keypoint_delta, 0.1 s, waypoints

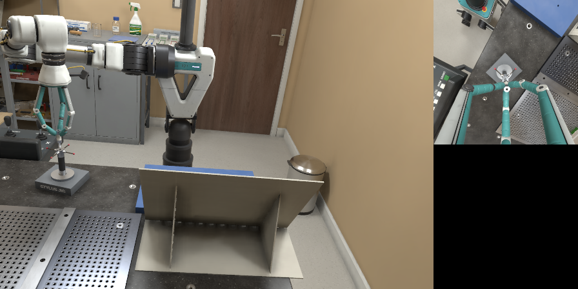R -420 496 971, 0 100 -6, 7 -6 -100, 9, tips 0 -9 198, 10 7 199, -10 6 199. Base. Camera 680, 5 45 89, 99 -11 0

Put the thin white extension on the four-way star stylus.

R501512500499500492498501509t500506499i484493494m514494495 B500500500
